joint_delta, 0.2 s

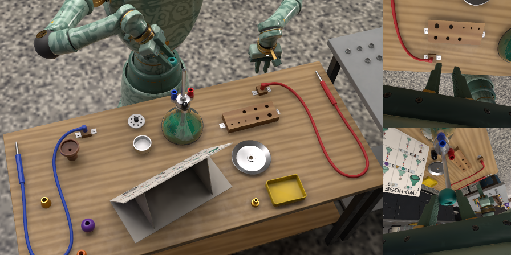R joints 103 42 -67 120 119 -88 -135, 455 -56 416, 29 54 -79, -89 47 0, 34. L joints 81 60 -64 111 130 -128 -96, 461 304 252, 0 0 -100, -18 -98 0, 22. Torso joints 289. Base. Camera 1534 -367 1719, -51 19 -84, 31 95 3

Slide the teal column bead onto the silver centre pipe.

R506470481480479512506495 L502501500501502499501500 T499 B500500500
